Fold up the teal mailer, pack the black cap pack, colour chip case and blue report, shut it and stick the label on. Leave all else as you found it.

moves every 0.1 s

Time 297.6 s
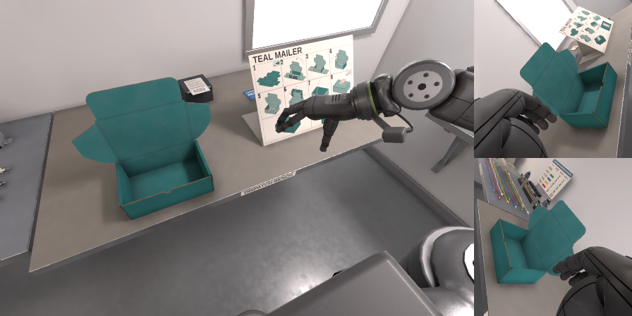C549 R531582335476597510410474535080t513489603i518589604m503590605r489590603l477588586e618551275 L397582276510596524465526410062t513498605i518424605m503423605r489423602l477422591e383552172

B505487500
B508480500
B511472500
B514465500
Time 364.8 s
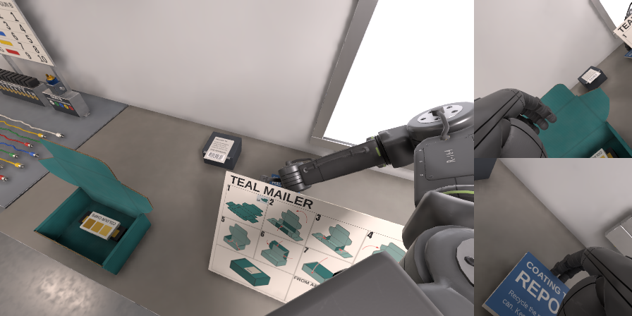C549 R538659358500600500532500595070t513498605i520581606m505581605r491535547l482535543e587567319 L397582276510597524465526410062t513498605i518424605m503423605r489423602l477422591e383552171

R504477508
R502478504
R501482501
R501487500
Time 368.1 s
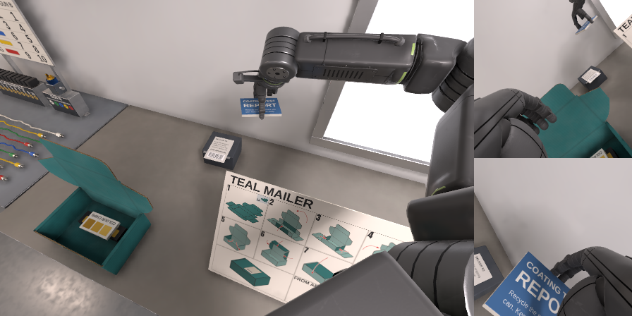C549 R512590376500600500495500600070t513498605i520581606m505582605r491536547l482535543e583542322 L397582276510597524465526410062t513498605i518424605m503423605r489423602l477422591e383552171

R490487504501496500500
R493491503501497500500
R496493502
hold
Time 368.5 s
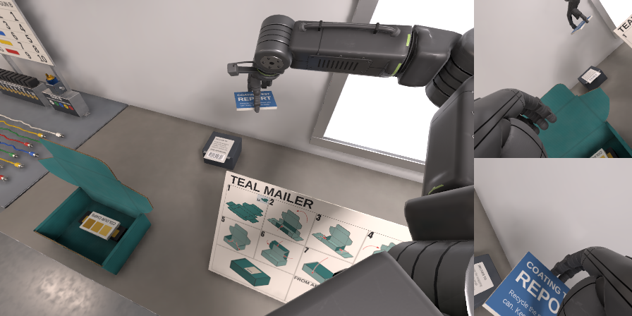C549 R509587378500600501491499600070t513498605i520581606m505582605r491536547l482535543e581540323 L397582276510597524465526410062t513498605i518424605m503423605r489423602l477422591e384552171

hold
hold
hold
B500503498
B499508494
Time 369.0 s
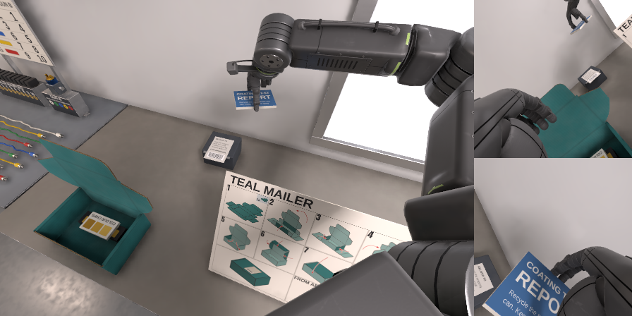C549 R508587378500600501491499600070t513498605i520581606m505582605r491536547l482535543e580540323 L397581276510597524465526410062t513498605i518424605m503423605r489423602l477422591e383552171

B498515489
R498498498500499500500 B497522484
B496528480
Rt499508501 B496534476
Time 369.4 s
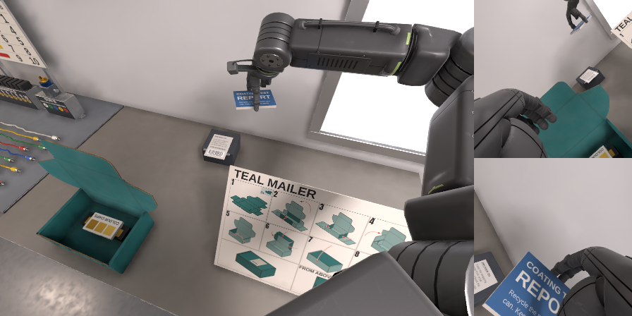C549 R508586378500600501490499599070t513498605i520581606m505582605r491536547l482535543e581540324 L397581276510597524465526410062t513498605i518424605m503423605r489423602l477422591e385552171

R499499498 B496539472
B495544468
B495549464
B494554461
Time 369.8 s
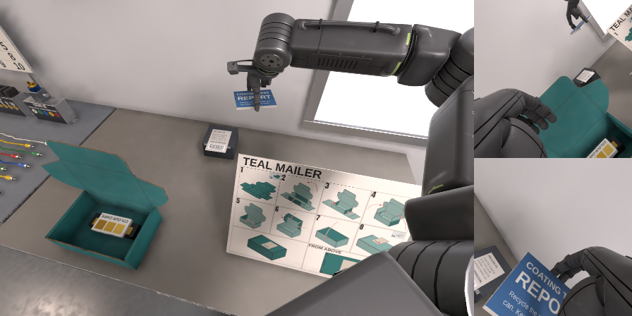C549 R508587378500600501490499599070t512498605i520581606m505582605r491536547l482535543e580540323 L397581276510597524465526410062t513498605i518424605m503423605r489423602l477422591e383552171

B494558458
Rt502509501 B494561456
B494565453
B494567451
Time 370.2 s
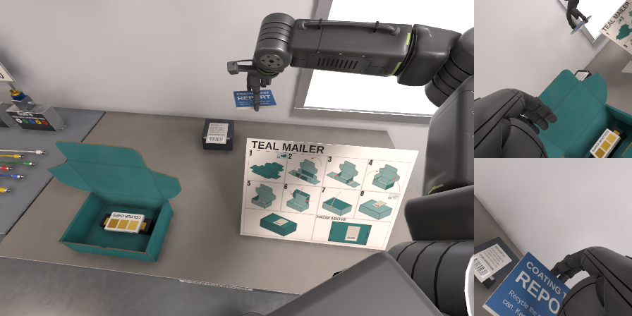C549 R508586378500600501490499599070t513498605i520581606m505582605r491536547l482535543e582540326 L397581276510597524465526410062t513498605i518424605m503423605r489423602l477422591e387552171

B494569450
B493570450
B493571449
B493571448
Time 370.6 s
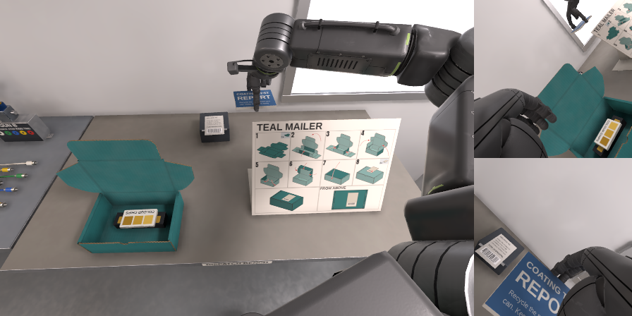C549 R508586378500600501490499599070t513498605i520581606m505582605r491536547l482535543e582540327 L397582276510597524465526410062t513498605i518424605m503423605r489423602l477422591e387552171

B494571448
B494570450
B494569451
B493566452
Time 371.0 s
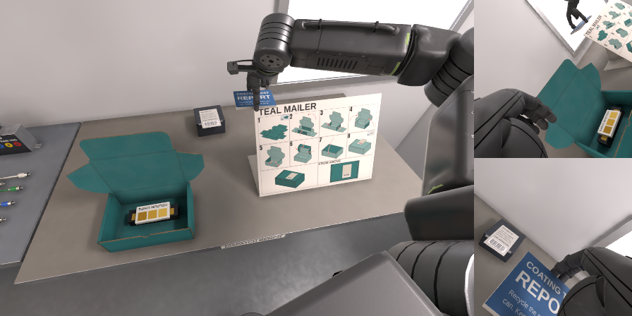C549 R508587378500600501490499599070t513498605i520581606m505582605r491536547l482535543e582540326 L397582276510597524465526410062t513498605i518424605m503423605r489423602l477422591e387552171

B494563454
Rt499509501 B494560457
B494557459
B494552462
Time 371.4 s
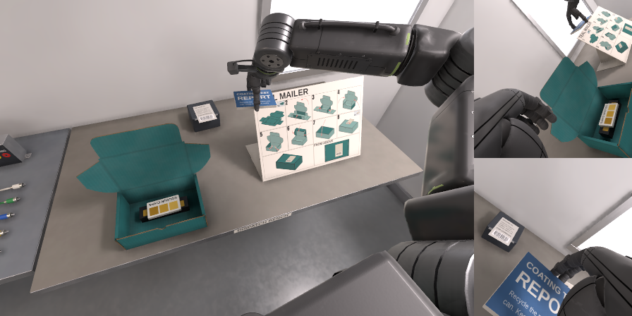C549 R508586378500600501490499599070t512498605i520581606m505582605r491536547l482535543e581540323 L397582276510596524465526410062t513498605i518424605m503423605r489423602l477422591e384552172

B495547466
B496542469
B496537473
Rt502509501 B496532477
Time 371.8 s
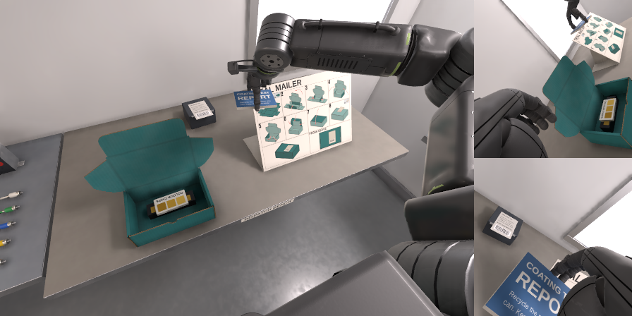C549 R509586378500600501490499599070t512498605i520581606m505582605r491536547l482535543e582540325 L398582276510596524465526410062t513498605i518424605m503423605r489423602l477422591e386552171

B497526482
B498519486
B498512491
B499506495
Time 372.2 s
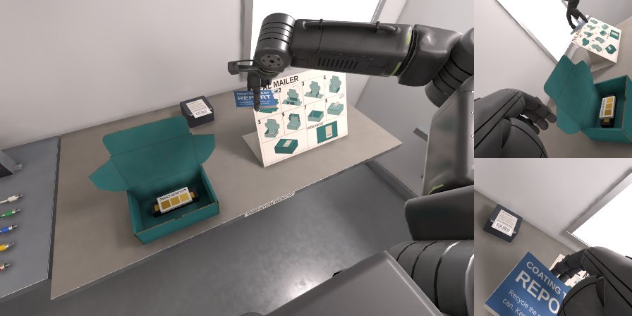C549 R509586378500600501490499599070t513498605i520581606m505582605r491536547l482535543e582540324 L398582276510596524465526410062t513498605i518424605m503423605r489423602l477422591e385552172

hold
hold
hold
hold
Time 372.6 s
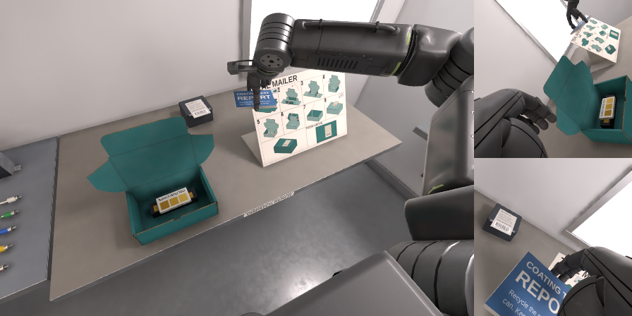C549 R508587378500600501490499599070t513498605i520581606m505582605r491536547l482535543e581540323 L397582276510597524465526410062t513498605i518424605m503423605r489423602l477422591e383552171

R499500496
R499501495
R498504492500499500500t500509501i500493501
R497506490
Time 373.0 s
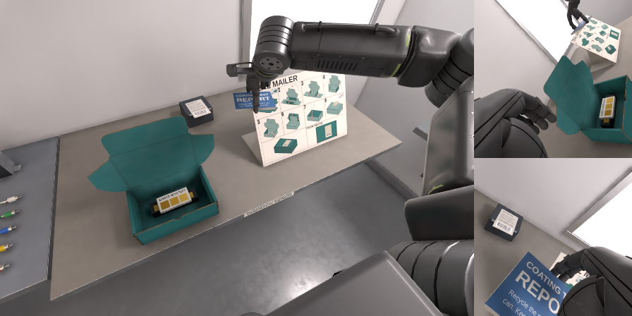C549 R508587377500600501490499599070t513498605i520581606m505582605r491536547l482535543e581540323 L397582276510596524465526410062t513498605i518424605m503423605r489423602l477422591e384552171

R494508486500498500500
R492510483500498500500
R490512478500497500500e497497501
R489514475e496494501
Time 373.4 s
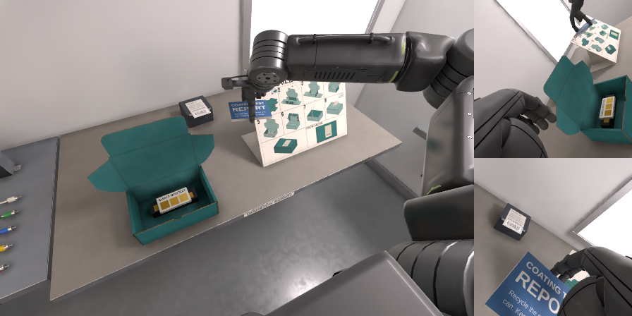C549 R505591370500600501487499599070t513498605i520581606m505582605r491536547l482535543e581541323 L397582276510597524465526410062t513498605i518424605m503423605r489423602l477422591e383552171

R487516472500497500500e495494502
R486519469500496500500
R483522465499496500500
R481524463499495500500
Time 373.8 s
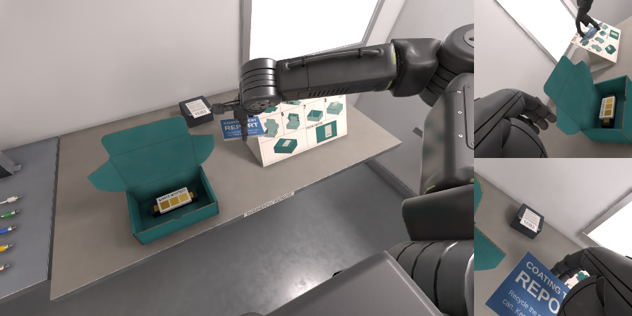C549 R500597361500600501483499599070t513498605i520581606m505582605r491536547l482535543e578540324 L397582276510597524465526410062t513498605i518424605m503423605r489423602l477422591e383552171

R477527461499495500500e478497510
R474530461500495500500e470498513
R468532463500494500500e462501515
R463534466500494501500e457511517
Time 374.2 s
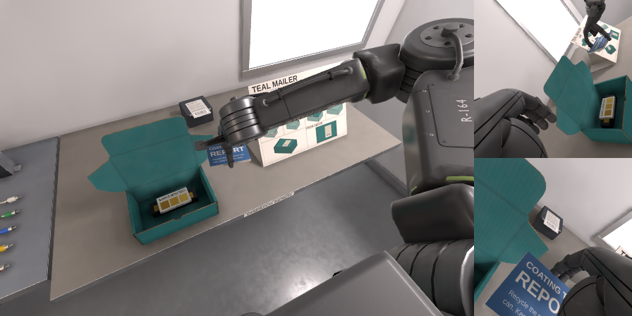C549 R491607348500600501477499597070t513498605i520581606m505582605r491536547l482535543e569541329 L397582276510597524465526410062t513498605i518424605m503423605r489423602l477422591e383552171

R458536472499493501500e451517516
R455535478499493501500e446519513
R452535486500493500500
R450534492500493500500
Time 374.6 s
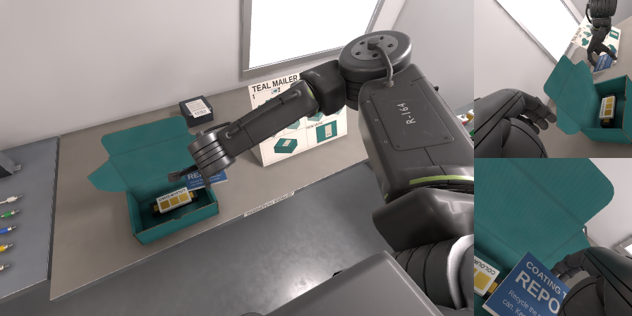C549 R473621340501600500468500595070t513498605i520581606m505582605r491536547l482535543e551546334 L397581276510597524465526410062t513498605i518424605m503423605r489423602l477422591e384552171

R450532498500494501500
R452531501500494501500e453523500
R456528503500495501500e456522496
R460526504501495501500
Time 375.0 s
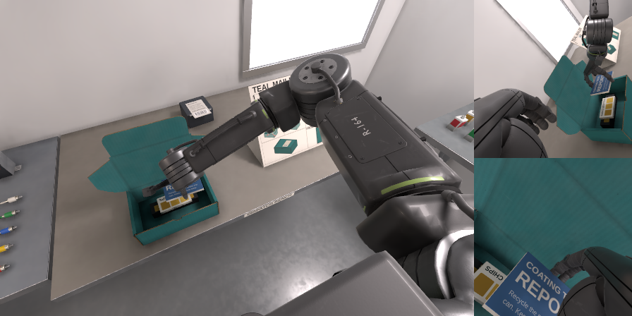C549 R456633340501600500462500592070t513498605i520581606m505582605r491536547l482535543e534555334 L398582276510597524465526410062t513498605i518424605m503423605r489423602l477422591e384552171

R467526504501496501500
R475528503501497501500
R484529502500498501500
R490528502
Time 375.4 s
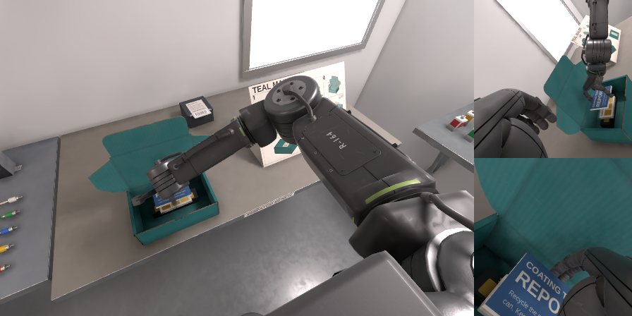C549 R448642341500600500459500591070t513498605i520581606m505582605r491536547l482535543e524563332 L398582276510597524465526410062t513498605i518424605m503423605r489423602l477422591e384552171

R496525502
R499522501
R501518500
R502515500e500518497
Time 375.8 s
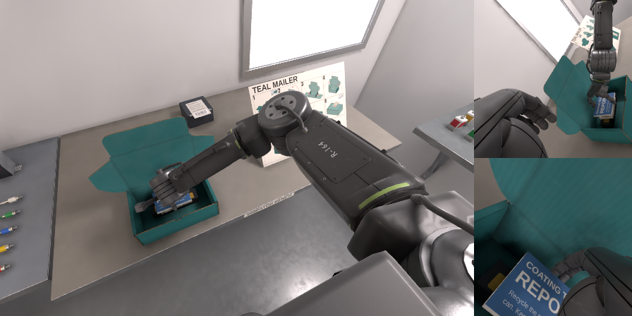C549 R446651341500600500458500591070t513498605i520581606m505582605r491536547l482535543e522569330 L398582276510597524465526410062t513498605i518424605m503423605r489423602l477422591e384552171

R502511500e504516498
R502508500e504515498
Re501510498
hold
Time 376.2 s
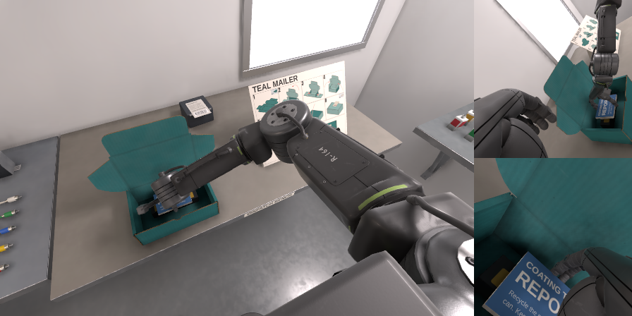C549 R446653341500600500458500591070t513498605i520581606m505582605r491536547l482535543e523574330 L398582276510596524465526410062t513498605i518424605m503423605r489423602l477422591e384552171

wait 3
Rt501506501i499495501
Rt500502500i500498500m500499500
Rt500499500i500501500m500501500
Rt500499500m500502500
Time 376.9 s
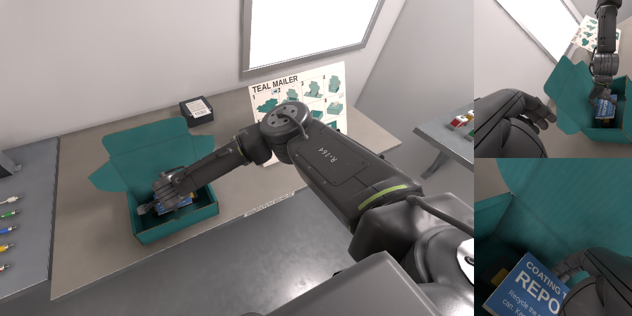C549 R446654341500600500459500591071t513497605i520581606m505582605r491536547l482535543e523574329 L398582276510596524465526410062t513498605i518424605m503423605r489423602l477422591e384552171

Rt500499500i500502500m500503500
Rt500499500m500502500
Rt500498500i500502500m500502500
R501500500t500497500i500503500m500503500r500499501l500500501
Rt500497500i500503500m500503500r500498503l500500502
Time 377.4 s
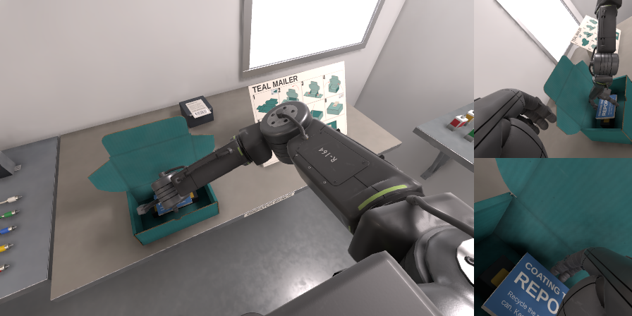C549 R446654342500600500459500591078t513494605i520585605m505585605r491536547l482535543e523574330 L398582276510596524465526410062t513498605i518424605m503423605r489423602l477422591e384552171

Rt500497499r500499505l500499503
Ri500501500r500499504l501498505
hold
Rr500500502l500500502
